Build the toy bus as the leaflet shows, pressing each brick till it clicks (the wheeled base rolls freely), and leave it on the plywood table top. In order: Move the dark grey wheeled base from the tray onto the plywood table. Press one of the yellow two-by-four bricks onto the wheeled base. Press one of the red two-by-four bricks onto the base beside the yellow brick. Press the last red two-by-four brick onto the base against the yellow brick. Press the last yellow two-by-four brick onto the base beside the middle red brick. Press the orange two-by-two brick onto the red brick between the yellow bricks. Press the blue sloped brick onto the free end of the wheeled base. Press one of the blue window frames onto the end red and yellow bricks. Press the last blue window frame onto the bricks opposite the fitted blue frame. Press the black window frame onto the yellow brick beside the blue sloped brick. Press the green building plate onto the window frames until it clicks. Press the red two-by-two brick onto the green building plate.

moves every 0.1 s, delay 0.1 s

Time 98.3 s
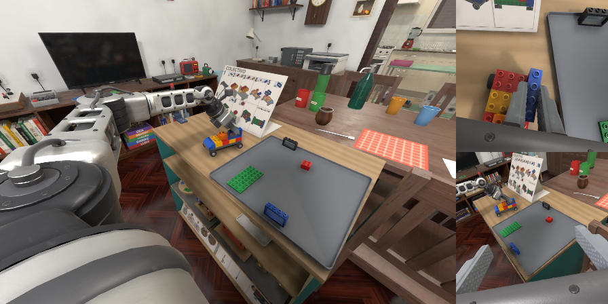C536 R574509260482538591598496521110e607537163 L506583408555579528547499412014e429533338 E546536

L499502500499500500515
hold
hold
hold
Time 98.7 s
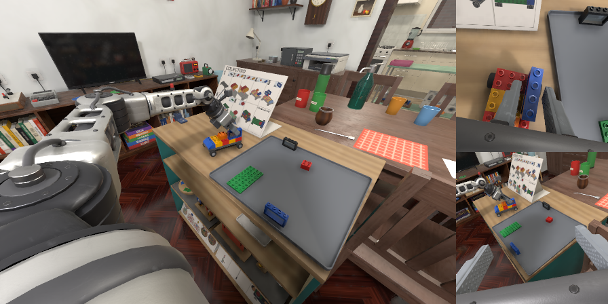C536 R574509260482538591598496521110e607537163 L506584408555579528547498412029e429533338 E546536

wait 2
L501489500
L501478497500501500500
L504475486501506500500
L508479473501511500500
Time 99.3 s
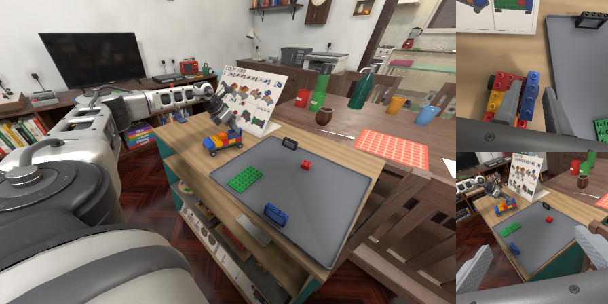C536 R574509260482538591598496521110e606537162 L506578407555579527546498411029e428532338 E546536

L511490462500515501500
L513499457500517500500
L513505455500518500500
L512507454499519500500
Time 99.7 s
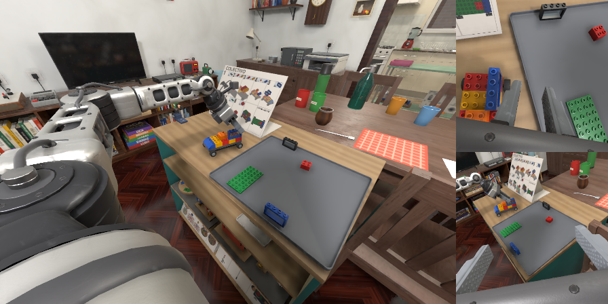C536 R574509260482538591598496521110e607537162 L511574390560579514524499403029e423531335 E546536

L513508454499519500500
Re500499500 L513508455500518500500e497497498
L512508454500518500500
L512506454500519500500
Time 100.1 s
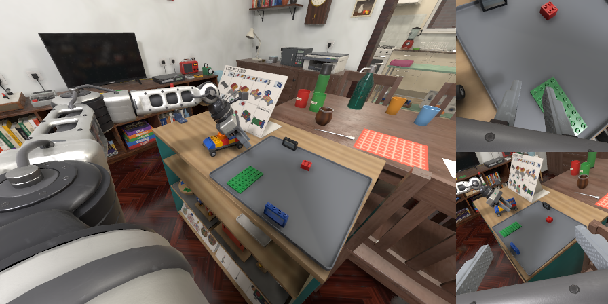C536 R574509260482538591598496521110e606537162 L517577370561579497496499400029e421531334 E546536

L511508455500519501500
L512508455500519500500
L512507455499518500500
L511507455499518500500
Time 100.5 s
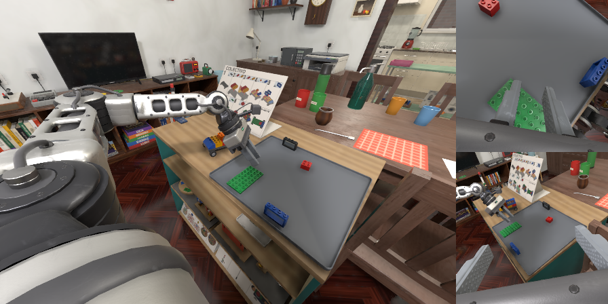C536 R574509260482538591598496521110e606537162 L522581349558579480467500405029e424532335 E546536

L511507455500518500500
L510507457500517500500
L509506461500516500500
L508505466500514500500e514500507
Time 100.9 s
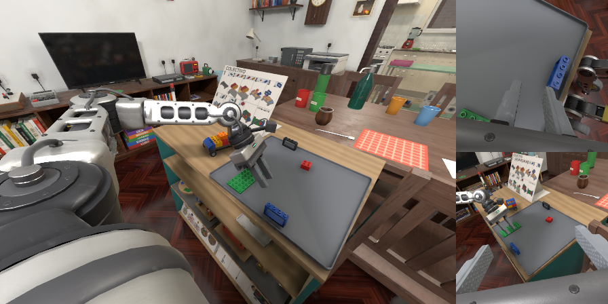C536 R574509260482538591598496521110e606537162 L527584330550579465444499417029e429534338 E546536

L506504473500511500500
L505503479500508500500
L503502488
hold
